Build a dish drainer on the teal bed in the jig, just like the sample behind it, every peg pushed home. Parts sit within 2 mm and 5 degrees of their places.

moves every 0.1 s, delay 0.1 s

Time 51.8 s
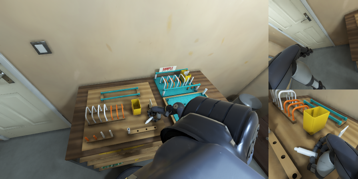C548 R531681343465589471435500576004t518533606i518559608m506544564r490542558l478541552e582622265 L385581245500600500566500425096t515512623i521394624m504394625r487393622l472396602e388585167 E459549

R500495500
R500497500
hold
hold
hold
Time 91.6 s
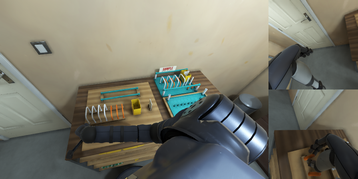C548 R429671307499600500417499556013t515532624i524560626m506560625r490540566l479539560e530629299 L385581245500600500566500425096t515512623i521394624m504394625r487393622l472396602e388585167 E459549

Rt500503501i500494500m500495500
Rt500504500i500494500m500495500
Rt500506500i500494500m500495500
Rt500503499i500498499m500499499
Rt500504499i499498499r500501498l500500499
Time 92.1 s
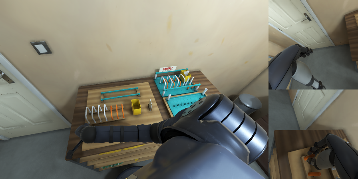C548 R429671307499600500417499556003t515535625i524553627m506554626r490540566l479539560e530629299 L385581245500600500566500425096t515512623i521394624m504394625r487393622l472396602e388585167 E459549

Ri499499498l500500498
Ri500501499r500500497
Rr500500498l501500498
hold
hold
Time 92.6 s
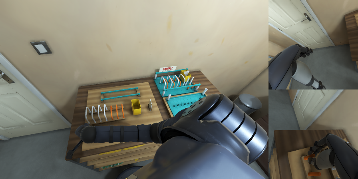C548 R429671307499600500417499556003t515536625i524554626m506555625r490540563l479539557e530629299 L385581245500600500566500425096t515512623i521394624m504394625r487393622l472396602e388585167 E459549

Ri499498499r500499500
hold
hold
Ri500499500r500499500
hold
hold
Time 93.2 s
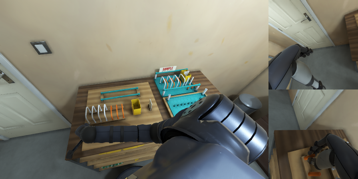C548 R429671307499600500417499556003t515536625i524554625m506555625r490539563l479539557e530629299 L385581245500600500566500425096t515512623i521394624m504394625r487393622l472396602e388585167 E459549

hold
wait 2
R500496500
R500490500
R501479501
R503469503
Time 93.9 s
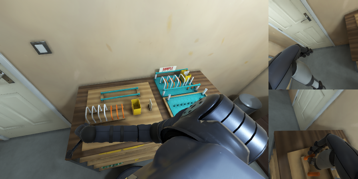C548 R429669307499600500417499556003t515536625i524554626m506555625r490539563l479539557e530629299 L385581245500600500566500425096t515512623i521394624m504394625r487393622l472396602e388585167 E459549

R511463508500502500500
R521462515500504500500
R536465525500507499500e522496517
R549470532499509499500e534495519
R557481536499510500500e546494515
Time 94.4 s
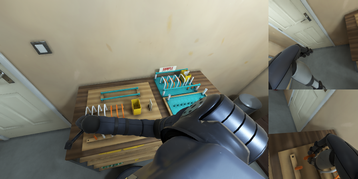C548 R438651313499600500420499560003t515536625i524554626m506555625r490539563l479539557e535628305 L385581245500600500566500425096t515512623i521394624m504394625r487393622l472396602e388585167 E459549

R560492536500511500500e554492510
R562499535500512499500
R562501533500512499500
R562502531500511499500
R562502529500511499500
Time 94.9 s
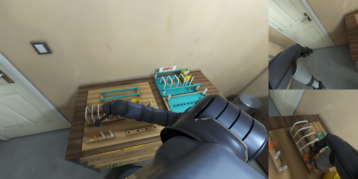C548 R469645332499600500434499575003t515536625i524554626m506555625r490539563l479539557e563622309 L385581245500600500566500425096t515512623i521394624m504394625r487393622l472396602e388585167 E459549

R562502528500512500500
R563502526500512500500
R563502523500511499500e555458492
R563502521500511499500
R563501520500512500500
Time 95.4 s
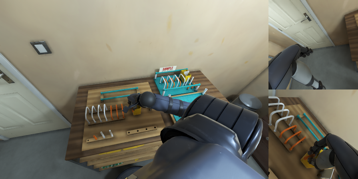C548 R503646346499600500451500587003t515536625i524554626m506555625r490539563l479539557e594605306 L385581245500600500566500425096t515512623i521394624m504394625r487393622l472396602e388585167 E459549

R564502518500512499500
R565502516500512499500
R566502515500512499500e523481456
R567502513501512499500e512498445
R567501511501511499500e500514439
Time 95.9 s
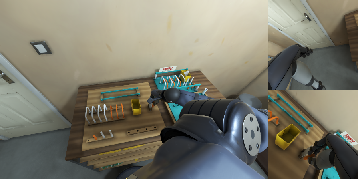C548 R537647355499600499471500596003t515536625i524554626m506555625r490539563l479539557e613587290 L385581245500600500566500425096t515512623i521394624m504394625r487393622l472396602e388585167 E459549

R567502509500511499500e490523442
R567502507500512499500e482526450
R567502505500512499500e477528459
R567503503500512500500e480522471
R567503501500511500500e485516480
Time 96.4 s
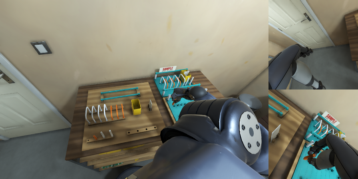C548 R573648360499600500492500600003t515536625i524554626m506555625r490539563l479539557e608598262 L385582245500600500566500425096t515512623i521394624m504394625r487393622l472396602e388585167 E459549

R568502500500511499500e492507488
R568502498500512499500e499498493
R569501496500512499500e497502497
R569501494500512499500e497504500
R569502493500511500500
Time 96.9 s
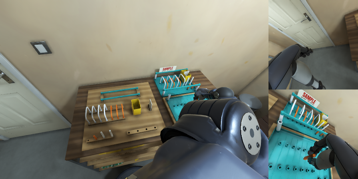C548 R613649359499600500515500599003t515536625i524554626m506555625r490539563l479539557e603602256 L385581245500600500566500425096t515512623i521394624m504394625r487393622l472396602e388585167 E459549

R568503492500511499500
R564506491500510499500
R551517491500509499500
R536527493500506499500
R519526496500503499500
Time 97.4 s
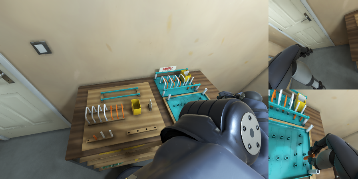C548 R643653355499600500532501595003t515536625i524554626m506555625r490539563l479539557e606599259 L385581245500600500566500425096t515512623i521394624m504394625r487393622l472396602e388585167 E459549

R508518499
R502509500500501499500
hold
hold
hold
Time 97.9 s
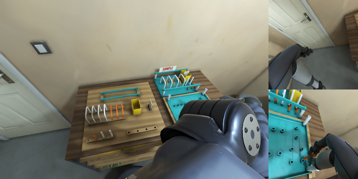C548 R649661354499600500535500594003t515536625i524554626m506555625r490539563l479539557e605601261 L385581245500600500566500425096t515512623i521394624m504394625r487393622l472396602e388585167 E459549

R499501498501500499500
R499501497501500498500
R500501497
R500501497500500499500
R500503498
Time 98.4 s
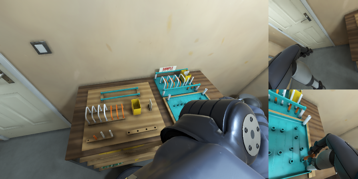C548 R648661353501600501535499594003t515536625i524554626m506555625r490539563l479539557e604602260 L385581245500600500566500425096t515512623i521394624m504394625r487393622l472396602e388585167 E459549

R500505500
R500507500
R500507500
R500507500
R500506500
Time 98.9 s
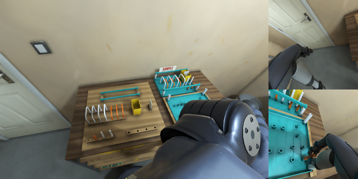C548 R648665352502600501535499594003t515536625i524554626m506555625r490539563l479539557e603603260 L385581245500600500566500425096t515512623i521394624m504394625r487393622l472396602e388585167 E459549

R500505500
R500504500
hold
hold
Rt500502500r500499500
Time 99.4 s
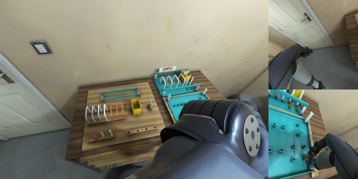C548 R649666352502600501535499594003t515536625i524554626m506555625r490539563l479539557e603603261 L385581245500600500566500425096t515512623i521394624m504394625r487393622l472396602e388585167 E459549

Rt500501500i500499500m500499500r500499500
Rt500499500i500501500m500501500r500501500
Rt500498500i500503500m500503500r500501500
Rt500496500i500504500m500504500
Rt500495500i500505500m500505500
Rt500495500i500509500m500506501r500500501l500500501
Ri500507500l500500502
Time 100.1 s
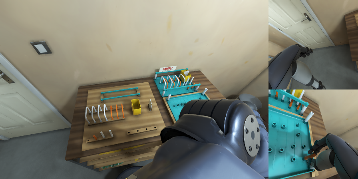C548 R648667352502600501535499594011t515532625i524558626m506559625r490539563l479539557e603603261 L385581245500600500566500425096t515512623i521394624m504394625r487393622l472396602e388585167 E459549

Rr500501501
Rm500502500r500501501
Rr500501501l500500501
Rr500501501
hold
Rr500500501
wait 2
R500494500
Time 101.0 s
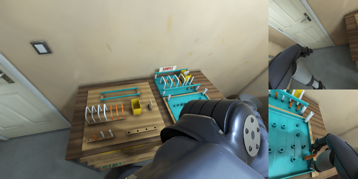C548 R648667352502600501535499594020t515529625i524565626m506565625r490540566l479539559e603604261 L385581245500600500566500425096t515512623i521394624m504394625r487393622l472396602e388585167 E459549

R500486500
R497478501500499500500
R492474502
R478481508500497500500
R463492513500494500500
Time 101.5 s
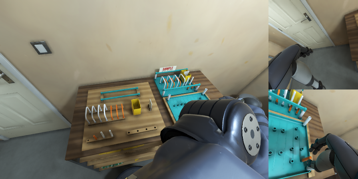C548 R646657353502600501534499594020t515529625i524565626m506565625r490540566l479539559e604601258 L385581245500600500566500425096t515512623i521394624m504394625r487393622l472396602e388585167 E459549

R447498518500491500500
R436499520500489500500
R430498520500488501500
R429498517499488501500
R430498514499488501500
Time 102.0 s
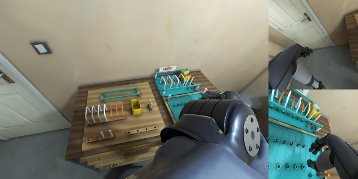C548 R615656363502600501516499599020t515529625i524565626m506565625r490540566l479539559e600606260 L385581245500600500566500425096t515512623i521394624m504394625r487393622l472396602e388585167 E459549

R431498512500488500500
R431498509500488500500
R432498507500488501500
R433498504500488501500
R433498500500488501500
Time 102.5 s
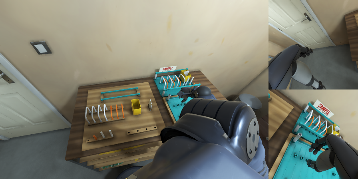C548 R581655368502600501496499600020t515529625i524565626m506565625r490540566l479539559e596611264 L385581245500600500566500425096t515512623i521394624m504394625r487393622l472396602e388585167 E459549

R433498497500488501500
R434498495500488501500
R435498492499487500500
R436498489499487500500
R437498486500488501500
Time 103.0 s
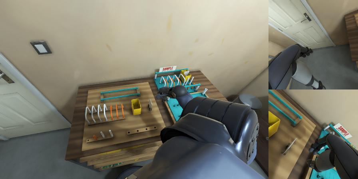C548 R546654366501600501474499597020t515529625i524565626m506565625r490540566l479539559e589618272 L385581245500600500566500425096t515512623i521394624m504394625r487393622l472396602e388585167 E459549

R437498484500488501500
R437497481500488501500
R438497478499488501500
R439498475499488500500
R439498473500488500500
